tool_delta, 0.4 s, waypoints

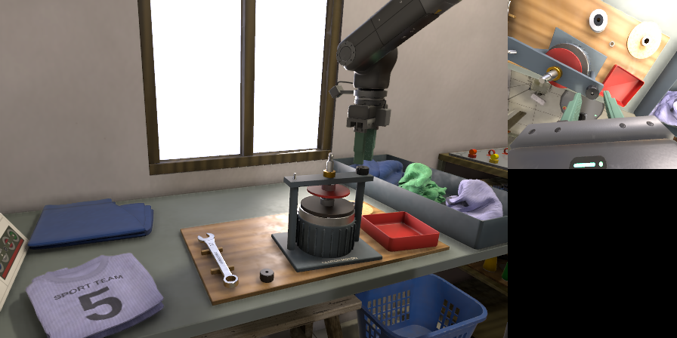R 257 190 778, 0 100 0, 65 0 76, 41. Base. Camera 423, 0 28 96, 100 -2 0

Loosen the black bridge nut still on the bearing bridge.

R500500524500500500500 B500500500
